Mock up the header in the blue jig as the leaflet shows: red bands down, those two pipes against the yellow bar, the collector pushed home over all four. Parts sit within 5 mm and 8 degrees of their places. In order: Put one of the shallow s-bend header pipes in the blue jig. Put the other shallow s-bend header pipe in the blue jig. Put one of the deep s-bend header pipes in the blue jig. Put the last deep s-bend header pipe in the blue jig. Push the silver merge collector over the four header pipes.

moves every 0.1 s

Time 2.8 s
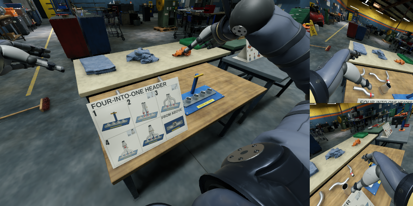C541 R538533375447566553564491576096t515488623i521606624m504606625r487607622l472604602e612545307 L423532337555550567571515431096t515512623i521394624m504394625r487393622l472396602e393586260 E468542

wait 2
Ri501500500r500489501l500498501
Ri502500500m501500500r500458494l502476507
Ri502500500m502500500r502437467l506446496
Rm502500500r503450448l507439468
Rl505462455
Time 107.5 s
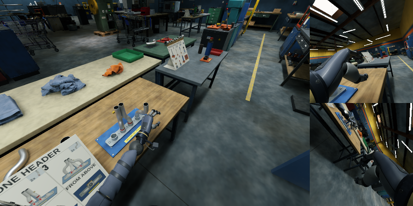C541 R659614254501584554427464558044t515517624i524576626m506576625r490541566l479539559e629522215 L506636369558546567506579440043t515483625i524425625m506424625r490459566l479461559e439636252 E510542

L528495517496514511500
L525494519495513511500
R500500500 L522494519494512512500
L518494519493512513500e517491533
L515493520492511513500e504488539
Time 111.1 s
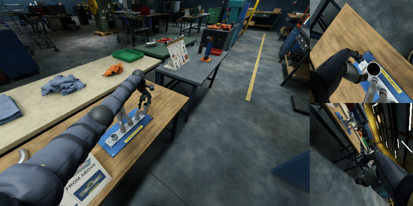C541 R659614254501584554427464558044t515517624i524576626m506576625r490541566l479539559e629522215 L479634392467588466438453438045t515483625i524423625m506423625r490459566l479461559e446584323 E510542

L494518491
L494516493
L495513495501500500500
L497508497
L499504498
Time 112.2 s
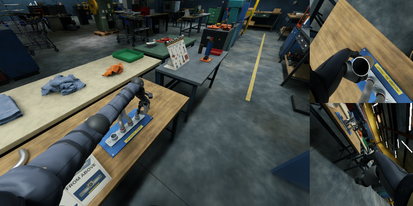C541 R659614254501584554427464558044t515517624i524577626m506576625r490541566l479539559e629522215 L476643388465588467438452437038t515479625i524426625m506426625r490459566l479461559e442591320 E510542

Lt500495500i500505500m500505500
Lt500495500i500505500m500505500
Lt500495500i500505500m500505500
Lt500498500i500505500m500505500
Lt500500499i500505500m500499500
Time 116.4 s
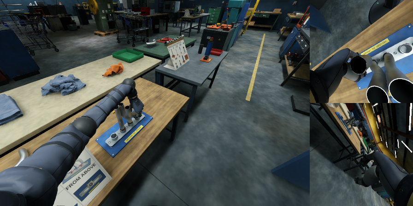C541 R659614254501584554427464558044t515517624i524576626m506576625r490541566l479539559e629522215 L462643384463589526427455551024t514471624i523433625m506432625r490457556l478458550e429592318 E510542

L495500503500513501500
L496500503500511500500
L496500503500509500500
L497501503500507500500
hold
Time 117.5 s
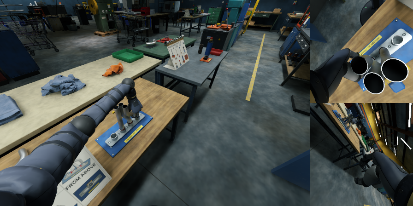C541 R659612254502585553430464562046t515516624i524577626m506577625r490541566l479539559e627519216 L460643385467589532437454563024t514472624i523434625m506432625r490457556l478458550e428591319 E510542

R499480502496511504500 Lt500502500i499498500m499498500
R499480501496511504500 Lt500502500i499497500m500497500
R500481500496510503500 L501497500t500503500i499497500m500497500
R500483500497509503500 L505487496t501509500i500491500m500492500r500502504l500502504
R499486501498508503500 L509475492t501508500i501491500r500501504l500501503e494494502
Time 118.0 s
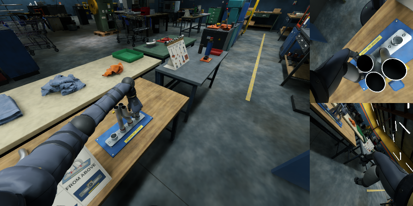C542 R659601254506589545446465577048t515515624i524578626m506578625r490541566l479539559e621507217 L460641385467589532437454563033t514476624i522428626m506427625r490457556l478458550e428591319 E510542

R499492500 L509463493500498498500i501495500m500497500r500502507l501502506
L506454498500494496500i501501500m500502500l501501503
R501500500500500500500 L499450501501490494500r500500504l500500502
L491450502502487493500r500500502l500500502e483482503
L484454498501486491500r500500502l501501503e471479499
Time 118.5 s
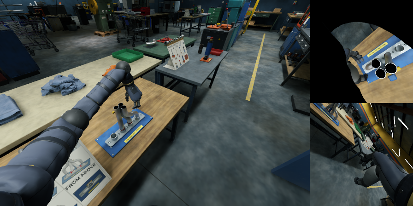C542 R659599254507590543451465580048t515515624i524578626m506578625r490541566l479539559e619505218 L462615383471591530425459552044t515483624i524423626m506424625r490459564l478460557e422583321 E510542

L480458493501485490500e466481495
L477459490501485490500r500500501l500500502e465484491
L478459488500485490500e466484489
L479460487500485490500
L480460487500485490500
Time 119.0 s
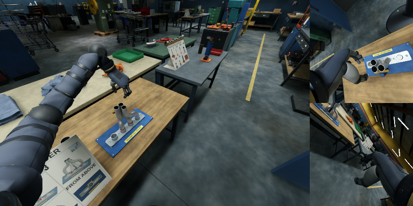C541 R659599254507590543451465580048t515515624i524578626m506578625r490541566l479539559e620506218 L451593378481595524407475528044t515483624i524424626m506424625r490460566l478461560e404575316 E510542

L481462488500487491500e477489489
L482465488500488492500e476485488
L485470489500489493500e480487489
L488475491500492494500e486492491
L493486495500496497500
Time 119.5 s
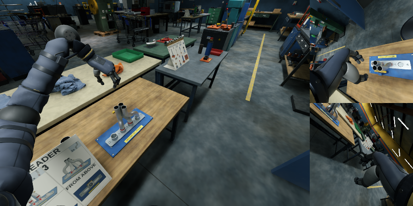C541 R659598254507590543451465580048t515515624i524578626m506578625r490541566l479539559e620505218 L442574372491597521401489507044t515483624i524424626m506424625r490460566l478461560e393568310 E510542

hold
hold
L500501500499500500500
hold
B500500502
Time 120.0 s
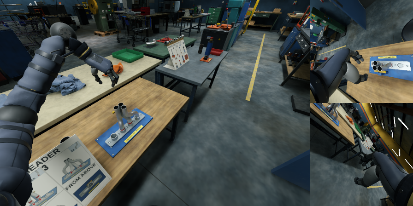C542 R659598254507590543451465580048t515515624i524578626m506578625r490541566l479539559e620505218 L442573371491597520401490506044t515483624i524424626m506424625r490460566l478461560e392568310 E510542

B500500507
B500500514
B500500520
R499500501 B500500526
B500500531
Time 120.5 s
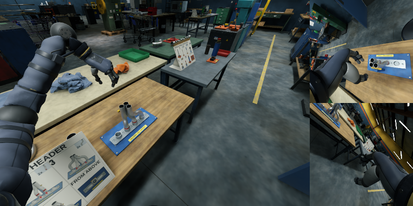C542 R659599254507590543451465580048t515515624i524578626m506578625r490541566l479539559e620505218 L442574371491597520401489506044t515483624i524424626m506424625r490460566l478461560e392568310 E510542

L499500500 B500500536
B500500540
L499500499 B500500545
R499499501 B500500550
L499500500500499500500 B500500555
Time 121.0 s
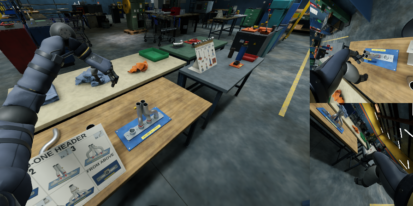C541 R659599254507590543451465580048t515515624i524578626m506578625r490541566l479539559e619505220 L441573371491597520401489506044t515483624i524424626m506424625r490460566l478461560e390568307 E510542

B500500559
L499500500 B500500563
R500500500 B500500567
B500500570
B500500573
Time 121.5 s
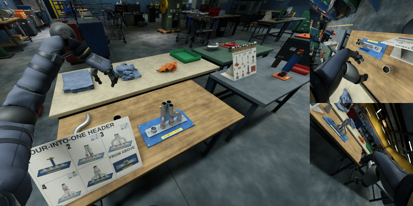C542 R659599254507590543451465580048t515515624i524578626m506578625r490541566l479539559e620505218 L441573371491597520401489505044t515483624i524424626m506424625r490460566l478461560e392568310 E510542

B500500575
B500500578
L499500499 B500500580
B500500582
B500500583
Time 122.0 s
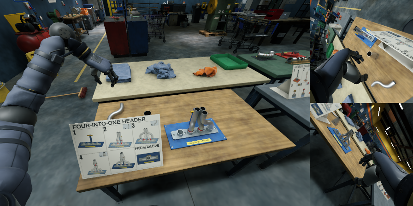C542 R659599254507590543451465580048t515515624i524578626m506578625r490541566l479539559e620505218 L441574371491597520401489505044t515483624i524424626m506424625r490460566l478461560e391568309 E510542

B500500584
B500500585
B500500585
B500500585
R499500500 B500500584
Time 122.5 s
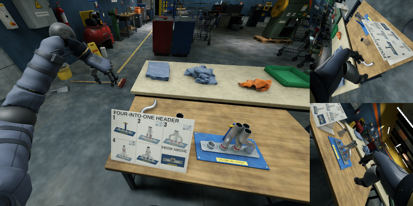C542 R659599254507590543451465580048t515515624i524578626m506578625r490541566l479539559e620505222 L441574371491597520401490505044t515483624i524424626m506424625r490460566l478461560e389568306 E510542

B500500583
R500499500 B500500582
B500500580
B500500578
B500500576
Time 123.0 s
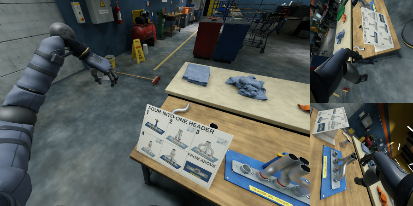C542 R659598254507590543451465580048t515515624i524578626m506578625r490541566l479539559e620505218 L441574371491597520401490505044t515483624i524424626m506424625r490460566l478461560e392568309 E510542

B500500573
R500500499 B500500569
B500500566
L501499500 B500500562
B500500558
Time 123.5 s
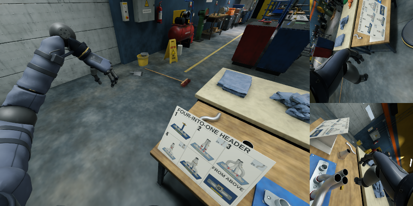C542 R659598254507590543451465580048t515515624i524578626m506578625r490541566l479539559e620505218 L441573371491597520401490505044t515483624i524424626m506424625r490460566l478461560e392568309 E510542

B500500554
B500500550
R500500499 B500500545
B500500540
L501500500 B500500534
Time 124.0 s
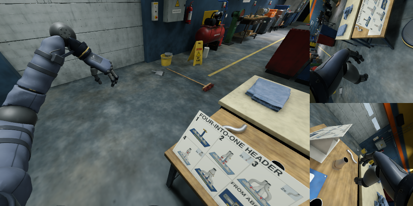C542 R659598254507590543451465580048t515515624i524578626m506578625r490541566l479539559e620505218 L441573371491597520401490505044t515483624i524424626m506424625r490460566l478461560e392568309 E510542

B500500529
R501500499 B500500524
B500500519
B500500513
R500500499 L501500500 B500500507
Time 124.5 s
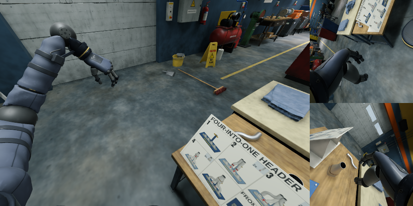C542 R659598254507590543451465580048t515515624i524578626m506578625r490541566l479539559e620505218 L441574371491597520401490505044t515483624i524424626m506424625r490460566l478461560e392568310 E510542

hold
hold
hold
E488500
E463500
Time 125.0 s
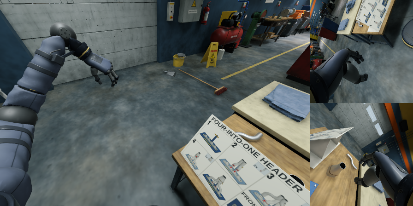C541 R659598255506590543450465579048t515515624i524578626m506578625r490541566l479539559e620505219 L440574370490597520401489504044t515483624i524424626m506424625r490460566l478461560e391568309 E509542

E430500
E398500
E374500
E362500
E364500
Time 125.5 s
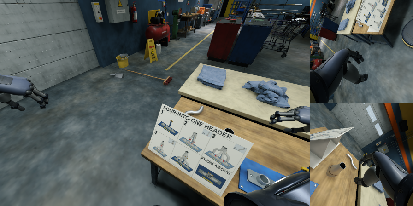C542 R623598335483590541417465543048t515515624i524578626m506578625r490541566l479539559e609505283 L377574322481597512413489452044t515483624i524424626m506424625r490460566l478461560e366568243 E478542

E379500
E405500
L500500499 E440500
R499500500
hold
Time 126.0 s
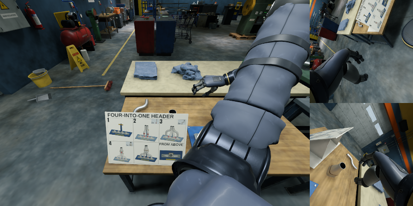C542 R560599382466590528406465499048t515515624i524578626m506578625r490541566l479539559e571505329 L348574255478597502445489417044t515483624i524424626m506424625r490460566l478461560e375568181 E451542

hold
hold
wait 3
R501501501
R501505505501502500500
R501512510502504500500e510509501
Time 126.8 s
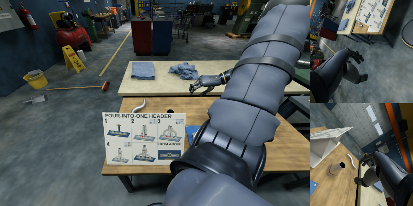C541 R559599383466590528406465499048t515515624i524578626m506578625r490541566l479539559e571506331 L348574253478597502446489417044t515483624i524424626m506424625r490460566l478461560e376568179 E450542

R502519516503506500500e516515501
R502525522504509500500e518521502
R500531528504512500500e520527503
R496537532504514500500e521533504
R491541535503515500500e520539506
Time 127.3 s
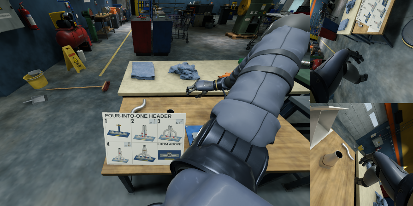C541 R559614397472587540408464514048t515515624i524578626m506578625r490541566l479539559e581519332 L348573253478597502446490417044t515483624i524424626m506424625r490460566l478461560e376568179 E450542

R486545536501516500500e517544507
R479546538500518501500e512548509
R470547537499518501500e506552511
R460545535496517501500e498552513
R451542532494516501500e490550515
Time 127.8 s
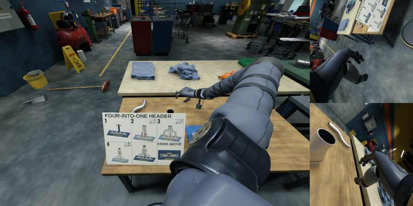C542 R545640417484588544417464543048t515515624i524578626m506578625r490541566l479539559e585547338 L348573253478597502446489417044t515483624i524424626m506424625r490460566l478461560e376568179 E450542

R443536527492515501500
R435530522490513501500
R430522517489510501500e469539518
R429514511489508500500
R430505507490506500500e461523516 L500500500
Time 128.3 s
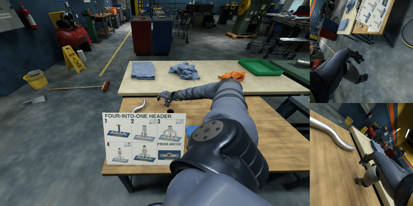C542 R510656428491595529430473566048t515515624i524578626m506578625r490541566l479539559e570569347 L348574253478597502446489417044t515483624i524424626m506424625r490460566l478461560e376568179 E450542

R433500501489504500500e463521513
R438495497490502500500e465516511
R447493495492501500500
R459492495494500500500 L500500500
R470492495495500500500
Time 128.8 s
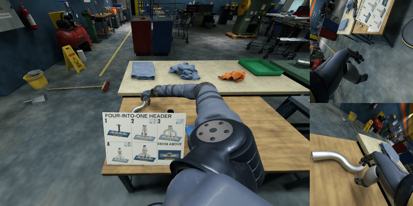C542 R479654426491599512432485572048t515515624i524578626m506578625r490541566l479539559e553576353 L348573253478597502446489417044t515483624i524424626m506424625r490460566l478461560e376568180 E450542

R480494496497500500500
R491497498
hold
R500500500500500500500
hold
R499500500
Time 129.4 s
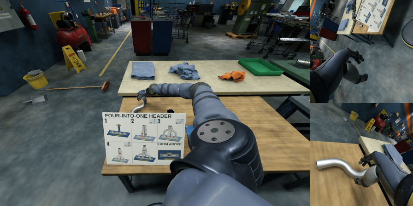C542 R474652425492599509432488573048t515515624i524578626m506578625r490541566l479539559e549577354 L348573253478597502446489417044t515483624i524424626m506424625r490460566l478461560e376568180 E450542

R498506500
R497518501
R497526502
R497526502500499500500 L500500500
R499522502
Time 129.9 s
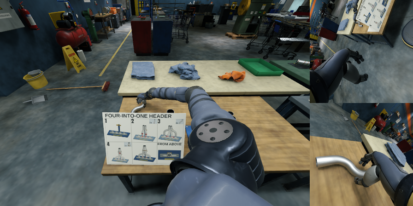C542 R473660425492599509432488573048t515515624i524578626m506578625r490541566l479539559e544582353 L348573253478597502446489417044t515483624i524424626m506424625r490460566l478461560e376568180 E450542

R500518502500500500500
R500512501
R499505500
hold
hold
Rt500505500i500495500m500495500
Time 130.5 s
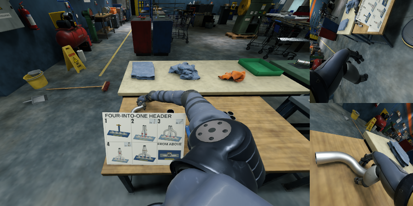C542 R472667426492599509432488572048t515515624i524578626m506578625r490541566l479539559e540586352 L348573253478597502446489417044t515483624i524424626m506424625r490460566l478461560e376568180 E450542

Rt500506500i500494500
Ri500494500m500495500
Rt500504500i500494500m500495500
Rt500504500i500494500m500495500
Rt500504500i500494500m500495500
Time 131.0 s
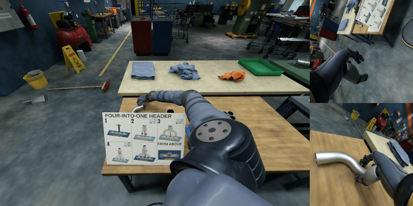C542 R472667426492599509432488572033t516522625i524570626m506570626r490541566l479539559e540586352 L348573253478597502446489417044t515483624i524424626m506424625r490460566l478461560e376568179 E450542

Rt499504500i500499500m500495500
Rt499500500m500494500
R501500500t501515496i499490497m500493497r500500498l500500499
Rt503530490i498482495m499487494r500500497l500500497
Rt503534488i498482494m499486493l501500497
Rt503529490i498484495m499487495r500500497
Rr500500497l501501498
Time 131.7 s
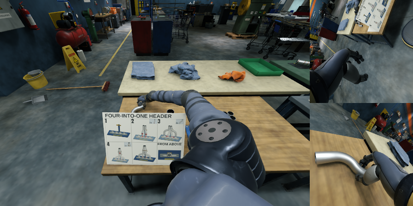C542 R472667426492599509432488572027t515525624i524567625m506566625r490540564l479539557e541586352 L348573253478597502446489417044t515483624i524424626m506424625r490460566l478461560e376568179 E450542

Rr500500497l500500498
Rr500500497l500500498
Rr500500497l500500498
hold
R499499500r500501497l500501498
R498499500
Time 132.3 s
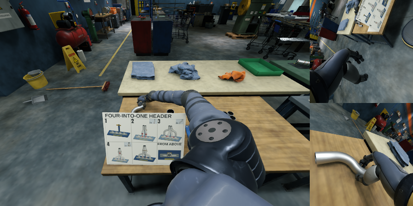C542 R472667426492599509432488572027t515525624i523567625m506566625r490541558l479540553e540586352 L348573253478597502446489417044t515483624i524424626m506424625r490460566l478461560e376568179 E450542

hold
Rr499501499l500501499
hold
R500499500
R500491500r500501499
R500477500
R503464498500499499500
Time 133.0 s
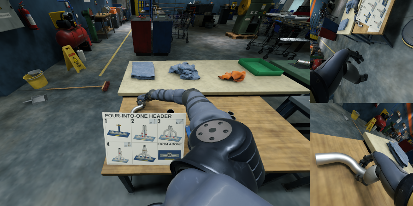C542 R472665426492599508432488572027t515525624i523567625m506566625r490542556l478541551e542583353 L348573253478597502446489417044t515483624i524424626m506424625r490460566l478461560e376568179 E450542

R509456492500497497500t503531489i498483495m500487494
R518457485499495493500t503535486i498481494m500485493e531470502
R528466478498492490500t504538483i498479492m499483492r500501500e533470499
R534475474498489488500t504540482i497478492m499482492
R535479473498487487500
